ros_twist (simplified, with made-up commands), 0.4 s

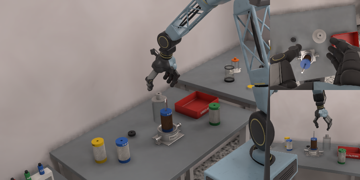R 741 -91 247, 40 -6 -92, -12 -99 1, 90, tips 0 -58 176, 30 55 178, 0 56 178, -30 55 178. Camera -479 936 966, 74 -53 -42, -62 -78 -11

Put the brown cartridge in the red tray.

twist: {linear: {x: -0.179, y: 0.111, z: 0.052}, angular: {x: 0.00, y: 0.01, z: 0.12}}
gripper: {position: 0.090}
thumb: {thumb_x: 0.000, thumb_y: 0.000, thumb_z: 0.000}
index: {index_x: 0.000, index_y: 0.000, index_z: 0.000}
middle: {middle_x: 0.000, middle_y: 0.000, middle_z: 0.000}
ring: {ring_x: 0.000, ring_y: 0.000, ring_z: 0.000}
